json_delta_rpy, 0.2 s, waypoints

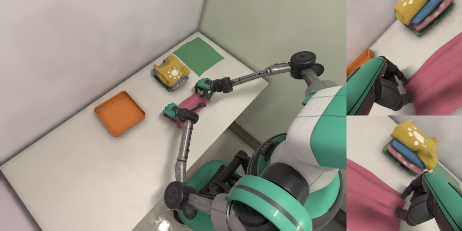R 513 -221 28, 4 -1 -100, 100 -3 4, 10, tips 15 28 124, 15 65 125, 7 43 74, -10 40 66, -21 39 59. L 517 -4 26, 3 0 -100, -99 14 -3, 11, tips 15 -29 124, 15 -65 126, 6 -44 74, -10 -40 66, -22 -39 59. Base. Camera 231 420 992, 26 -39 -88, -71 -69 10

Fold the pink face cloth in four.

{"right": {"position": {"x": 0.2, "y": -0.6, "z": 2.6}, "thumb": {"thumb_x": 0.0, "thumb_y": 0.1, "thumb_z": 0.0}, "index": {"index_x": 0.0, "index_y": -0.4, "index_z": 0.0}, "middle": {"middle_x": -0.1, "middle_y": 0.0, "middle_z": -0.5}, "ring": {"ring_x": 0.0, "ring_y": -0.2, "ring_z": 0.0}, "little": {"little_x": 0.1, "little_y": 0.5, "little_z": 0.1}}, "left": {"position": {"x": 0.2, "y": 0.4, "z": 1.6}, "thumb": {"thumb_x": 0.0, "thumb_y": -0.1, "thumb_z": 0.0}, "index": {"index_x": 0.4, "index_y": -0.4, "index_z": -0.6}, "middle": {"middle_x": -0.1, "middle_y": -0.1, "middle_z": -0.8}, "ring": {"ring_x": 0.0, "ring_y": -0.4, "ring_z": -0.1}, "little": {"little_x": 0.5, "little_y": -0.3, "little_z": 0.2}}, "base": {"forward": 0.1, "left": 0.0, "turn_left": 0.0}}
